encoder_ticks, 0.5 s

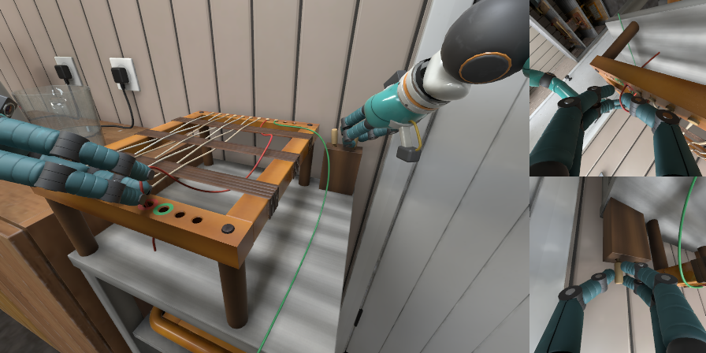R joints 74 47 -65 99 31 -55 -31, 636 -72 128, 70 26 -66, -35 94 0, 7, tips 0 -12 146, 12 12 147, -12 12 148. L joints 55 102 -79 136 27 14 -17, 343 178 167, 34 -83 -44, 60 55 -57, 9, tips 0 14 146, 12 -12 146, -12 -12 146. Torso joints 451. Base. Head 12 30. Camera 194 19 278, 85 18 -50, 21 -98 0
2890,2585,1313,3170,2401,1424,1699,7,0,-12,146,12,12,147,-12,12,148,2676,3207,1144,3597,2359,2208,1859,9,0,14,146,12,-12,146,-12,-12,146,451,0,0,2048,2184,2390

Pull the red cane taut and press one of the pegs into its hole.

2892,2586,1314,3172,2404,1422,1699,0,0,-5,144,12,9,146,-12,7,145,2590,3293,1124,3625,2541,2320,1526,15,0,17,146,12,-16,147,-12,-16,146,451,0,0,2048,2184,2390
